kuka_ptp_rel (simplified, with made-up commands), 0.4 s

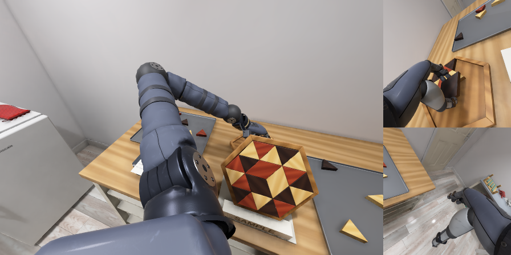R joints 97 38 -56 89 -114 102 -139, 598 -216 341, 0 0 -100, 100 0 0, 96, tips 15 -12 123, 21 106 124, 4 106 125, -13 107 122, -28 104 102. L joints 36 109 -62 114 77 -14 21, 440 499 63, 20 -1 -98, -98 5 -20, 47, tips 16 -15 124, 24 -78 126, 6 -78 125, -10 -43 57, -22 -42 52. Torso joints 640. Base. Head 80 37. Camera 66 86 525, 14 78 -61, 98 -18 0

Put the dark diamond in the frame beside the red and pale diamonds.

L: PTP_REL {A1 -0.02, A2 -0.20, A3 -0.15, A4 -0.19, A5 -0.24, A6 0.11, A7 0.09}
L: GRIP(32.6)
L: SET_ring({ring_x 0.1, ring_y 0.1, ring_z -1.0})
L: SET_little({little_x -0.6, little_y 0.0, little_z -1.3})
